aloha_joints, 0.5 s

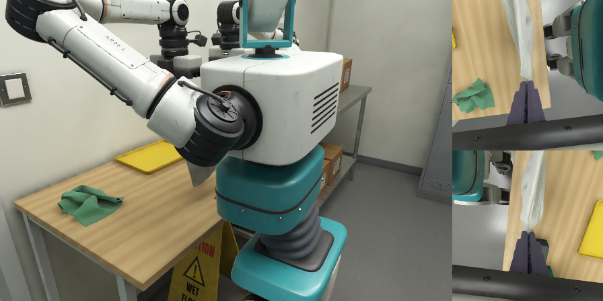R joints 111 55 -72 131 124 -107 -4, 278 -203 287, 0 0 -100, 100 -5 0, 2. L joints 127 20 -91 114 127 -87 0, 290 27 288, 0 0 -100, -100 5 0, 2. Torso joints 398. Base. Camera -230 632 536, 49 -78 -38, -85 -53 -1
[2.220, 0.347, -1.593, 1.988, 2.214, -1.513, -0.008, 0.01, 1.933, 0.957, -1.249, 2.290, 2.157, -1.866, -0.064, 0.02, 0.398, 0.000, 0.000, 0.000]

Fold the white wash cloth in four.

[2.218, 0.358, -1.592, 1.995, 2.213, -1.516, -0.009, 0.00, 1.932, 0.966, -1.247, 2.291, 2.157, -1.870, -0.069, 0.01, 0.398, 0.000, 0.000, 0.000]
